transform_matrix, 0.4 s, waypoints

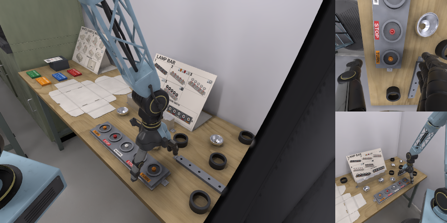R 385 -303 930, 4 -2 -100, 90 -43 4, 152, tips 0 -91 176, 30 89 178, 0 89 179, -30 89 178. Camera -55 -470 1487, 79 22 -58, 30 -95 4
matrix: 0.431 0.901 0.040 0.385 0.902 -0.431 -0.017 -0.303 0.002 0.043 -0.999 0.930; gripper: 0.152; thumb: 0.000 -0.091 0.176; index: 0.030 0.089 0.178; middle: 0.000 0.089 0.179; ring: -0.030 0.089 0.178

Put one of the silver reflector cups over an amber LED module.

matrix: 0.431 0.901 0.040 0.403 0.902 -0.431 -0.017 -0.328 0.002 0.044 -0.999 0.970; gripper: 0.129; thumb: 0.000 -0.077 0.176; index: 0.030 0.073 0.178; middle: 0.000 0.073 0.178; ring: -0.030 0.073 0.178
